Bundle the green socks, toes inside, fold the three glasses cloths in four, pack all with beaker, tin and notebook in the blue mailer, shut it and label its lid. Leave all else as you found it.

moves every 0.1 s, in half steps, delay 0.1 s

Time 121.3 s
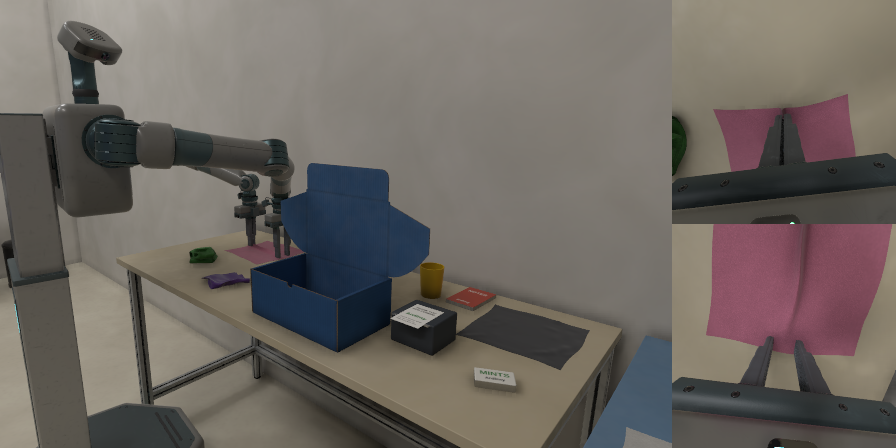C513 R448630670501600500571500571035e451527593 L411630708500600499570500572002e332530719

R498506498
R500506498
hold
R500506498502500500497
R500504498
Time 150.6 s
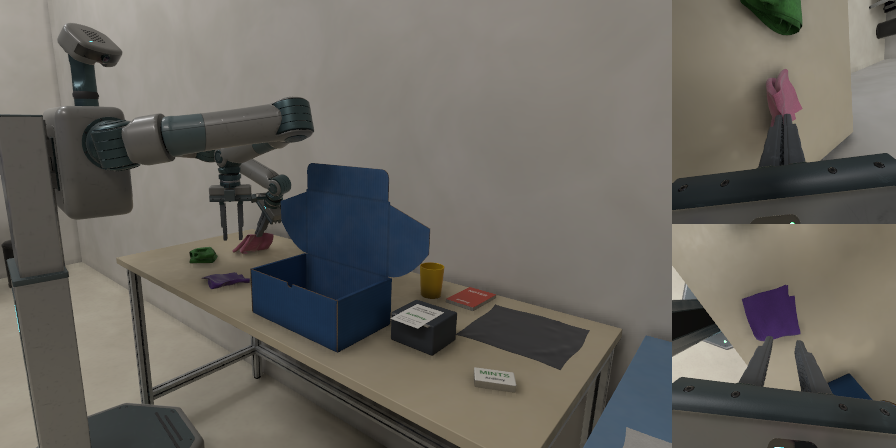C513 R417594600500600501599500515037e472498541 L423614686460581543446442561002e377526684

L527540468
L525540469
L525538469e528532443
L522536473
L517528478
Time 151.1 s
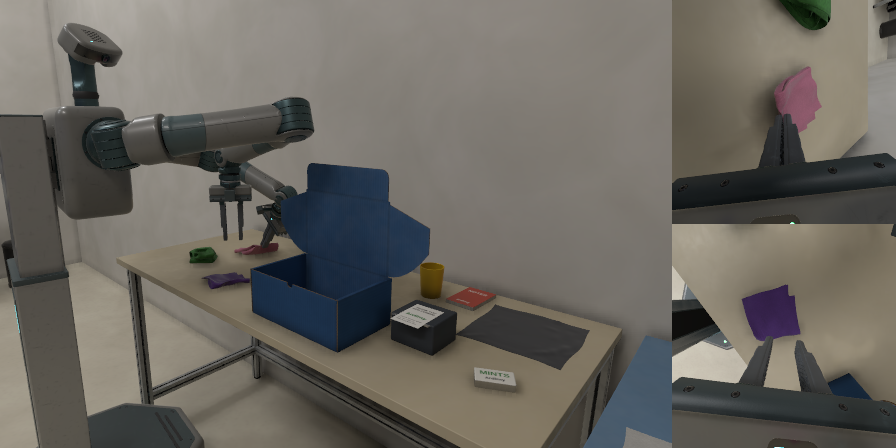C513 R418594600500600500599500515037e472498542 L429624679460581543446441560002e383534673

L510520485
L505508491
hold
hold
hold
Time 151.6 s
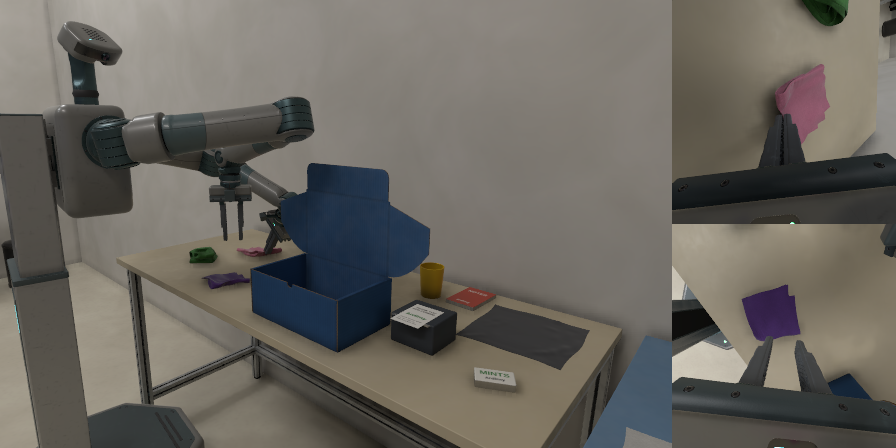C513 R417594600500600501599500515037e472498542 L432627676461581543446442561002e384536670

L496498501500500500510
L495498503500500500511
L493496505
L493496505500500500514
L493494505
L493496503
hold
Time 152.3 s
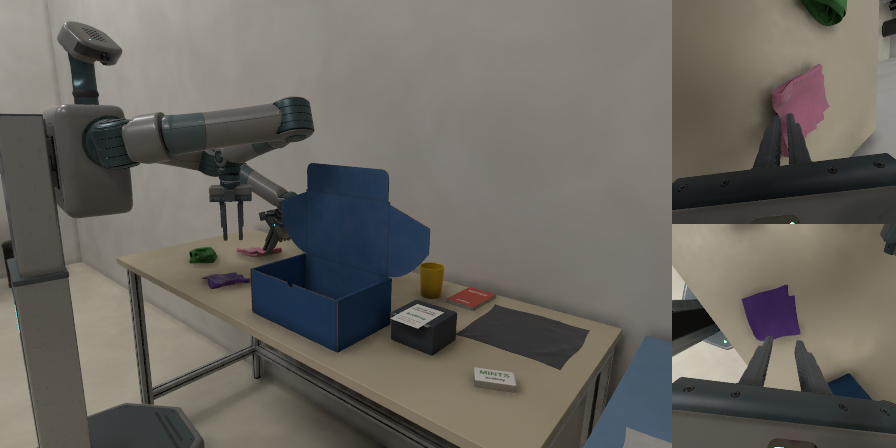C513 R417594600500600501599500515037e472498542 L431627677461581543446442561016e384535671

L496498501
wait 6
L496498499
hold
L496498501
L496498501
hold
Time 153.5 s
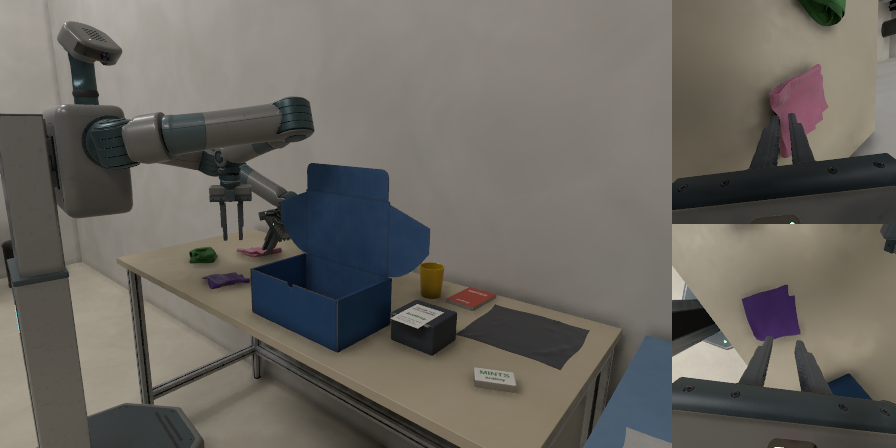C513 R417594600500600501599500515037e472498542 L431627677461581543446442561016e383535671

hold
L508488485
L518478472498500498505
L516464472491504495500
L504454486483510490507
L487444506474514484500
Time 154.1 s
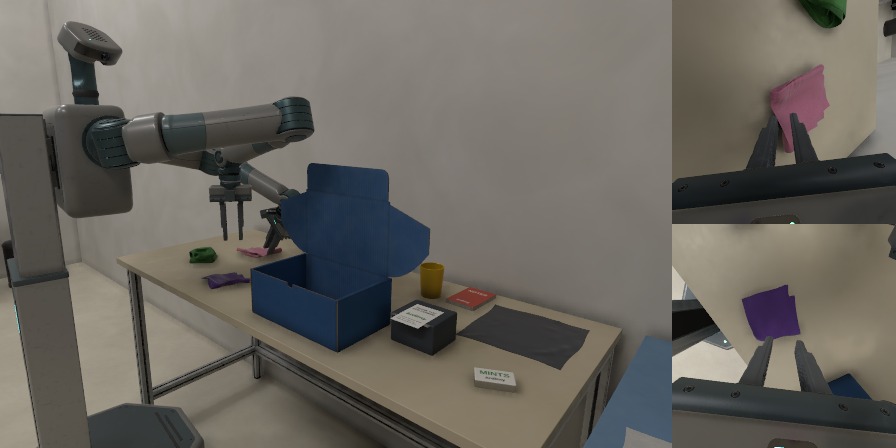C513 R418594599500600501599500515037e472498542 L434623673463583541446444563025e383532673

L473442520468516481500e433440614
L464444527466520483500
L459448530468524485504
L454454536471530488500
L449456543473532488500
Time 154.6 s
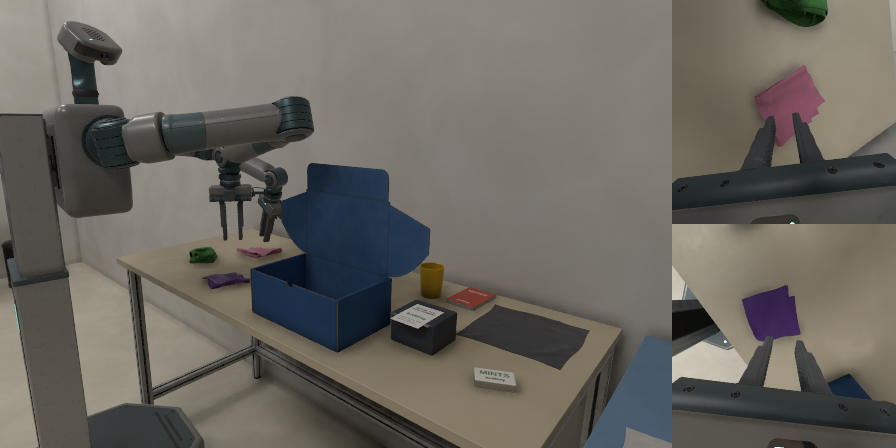C513 R417594600500600501599500515037e472498541 L428611678479595525452468581029e366520698

L442462550475534490500
L440464554477534491503
L437472556477536491500e395484570
L440478552477536491500
L444486549481536491500
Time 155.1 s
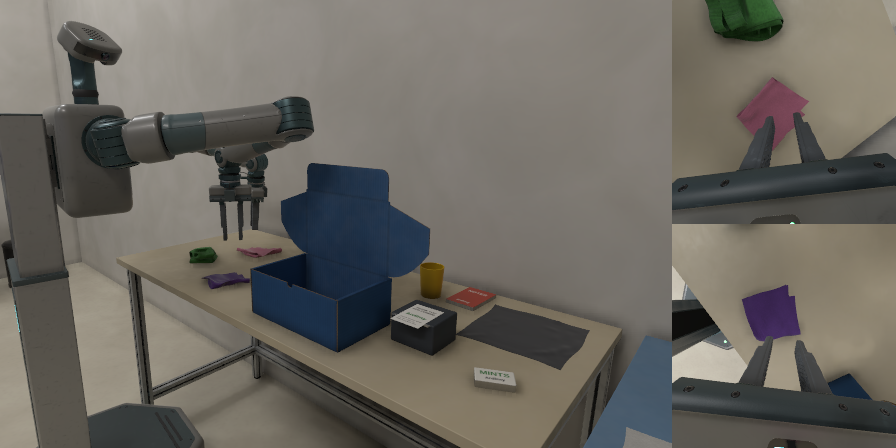C513 R417594600500600501599500515037e472498541 L415604690493599511474487596032e341516715

L447490543485538494500
L450496539490540497500
L452498540494542499500
L454498536496544499500
L456498536496544497500
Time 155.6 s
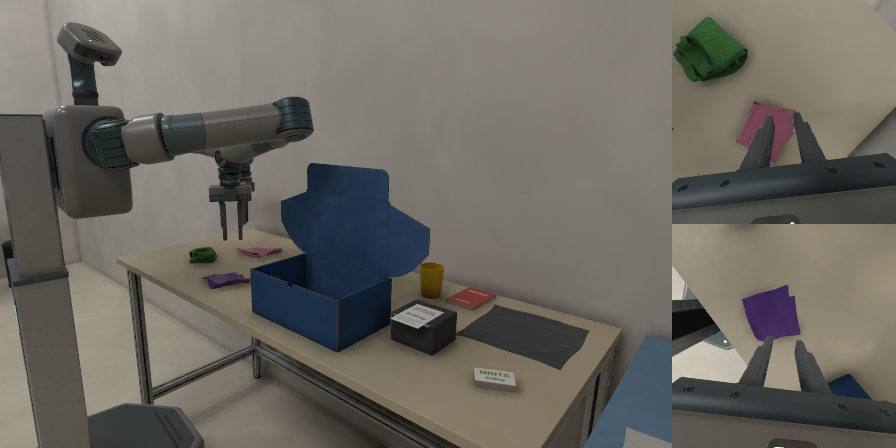C513 R417594600500600500599500515037e472498541 L404602699498600503505497600032e324516723

L459498532496540497500
L461498531498536498500e456496512
L468498524498530500500
L477498517498522500500
L487498508
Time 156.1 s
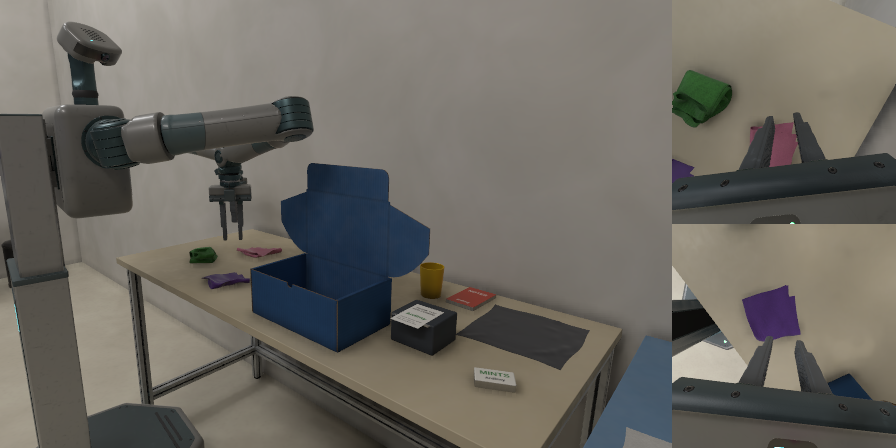C513 R417594600500600500599500515037e472498541 L396602706500600500533499594032e314516725

L494498501500504500500
hold
hold
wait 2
L500498498
hold
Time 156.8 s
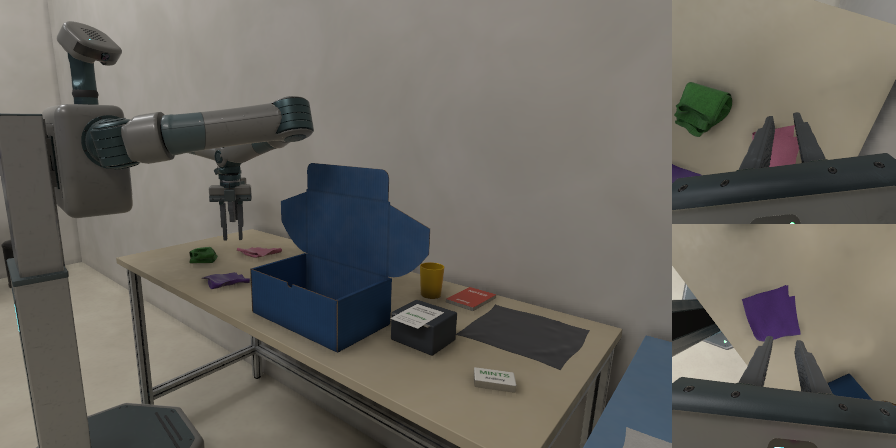C513 R417594600500600500599500515037e472498542 L395602707500600500536500593032e313516726

L501498496
hold
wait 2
L508502485500496500500
L518506470500492500503
L534510446500486500500
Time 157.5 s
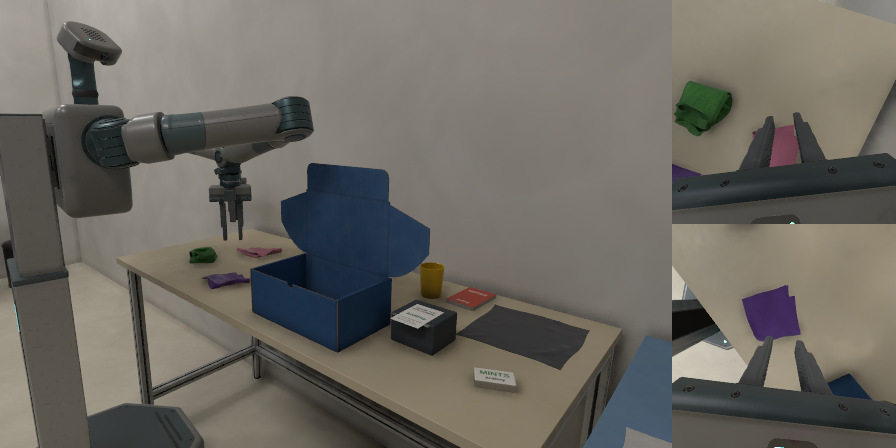C513 R417594600500600500599500515037e472498542 L396603706500600500535500594032e316516725

L545512430500480500500
L550516416500478500500e576512477
L553518415500476500500
L553520415500476500500
L552524417500476500500
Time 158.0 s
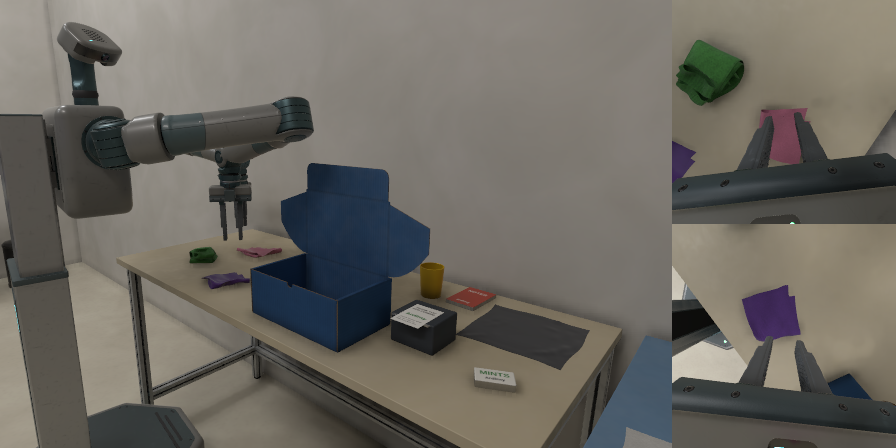C513 R417594600500600500599500515037e472498541 L406606690500600500519500598035e331519720

L550532418500476500500
L548540422500478500500
L543546427500478500500e567534459
L540546435500482498500e556534462
L530540450500484498500e543530468
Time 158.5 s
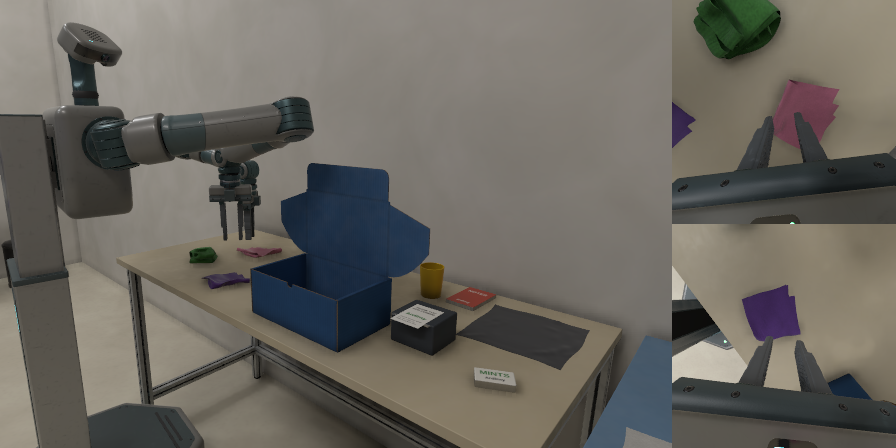C513 R417594600500600500599500515037e472498542 L418615673499600500502500600035e347526711

L519528464500490498500e532522476
L509514479
L503504490
hold
hold
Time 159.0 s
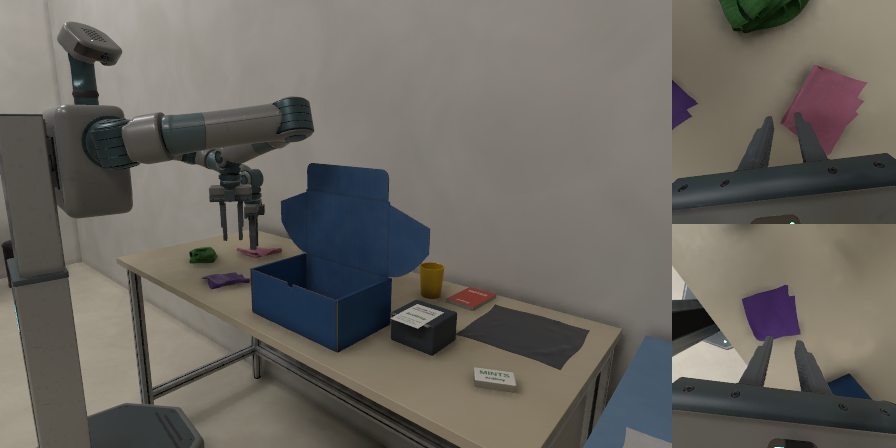C513 R417594600500600500599500515037e472498541 L422620666500600500496500600035e351529708

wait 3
L496498501
hold
hold
L498498500
hold
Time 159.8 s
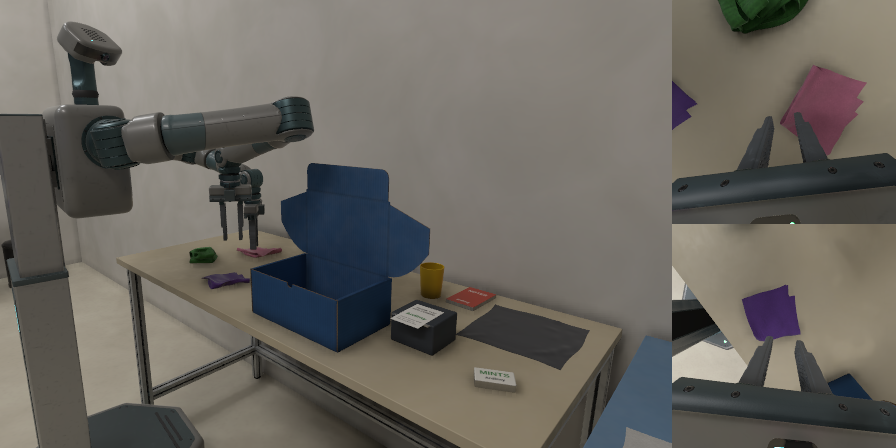C513 R417594600500600500599500515037e472498541 L421620667500600500496500600035e351529709

hold
L506502501498494500503
L512508502498488500505
L516520502500482500500
L514528500500482500500
L508534499500486500500
L504536499
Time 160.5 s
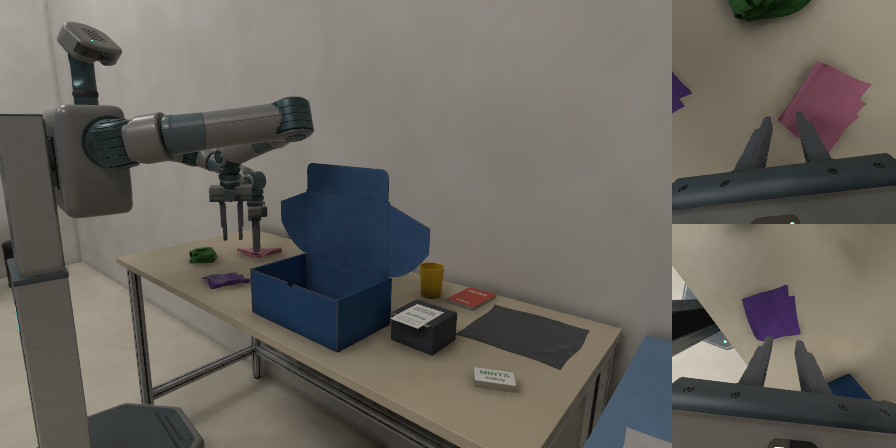C513 R417594600500600500599500515037e472498541 L424624667500600500486500599040e353532707

L500530500
L498522500
L498512500
L498504500
hold
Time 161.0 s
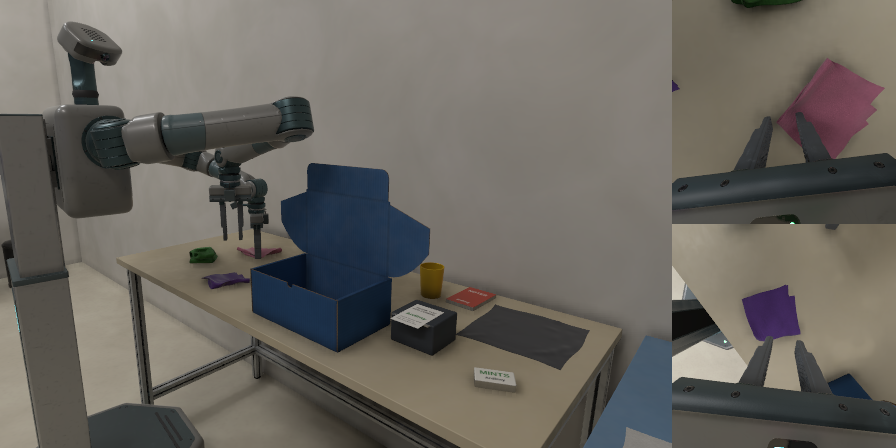C513 R417594600500600500599500515037e472498541 L425630667500600499484501599040e353535705

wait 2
L498500500
L498502500
L498506500
L498506500
L498506500
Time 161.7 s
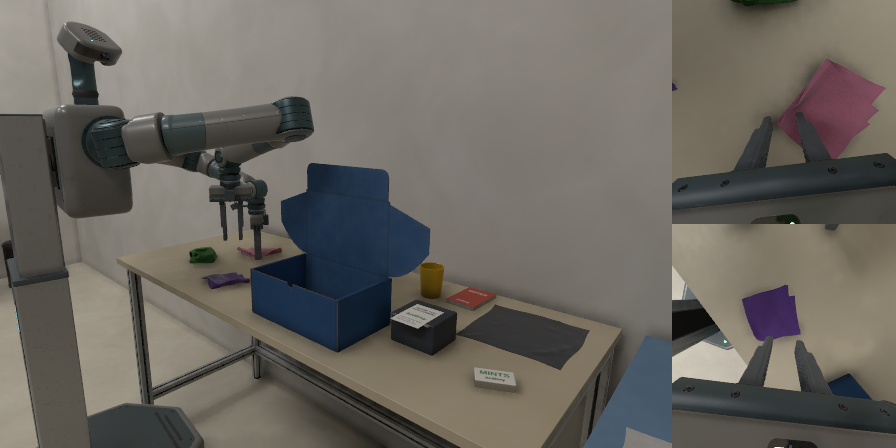C513 R417594600500600501599500515037e472498541 L425631667500600500484500599040e353536705

hold
hold
L498504500500500500497
L498504502
L496504501498500500496
L495504503
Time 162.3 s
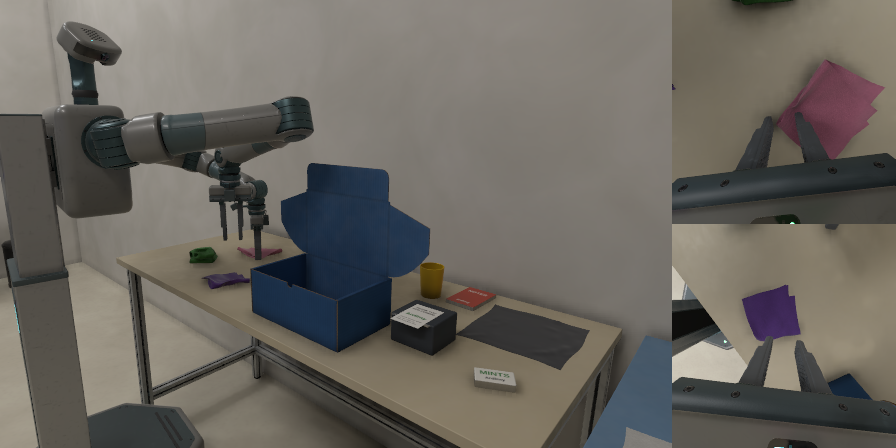C513 R417594600500600501599500515037e472498542 L425631668500600500484500599033e353536705

L495504503498500500496
L495506503
L495504503500500500495
L495504505
L495504505500500500497
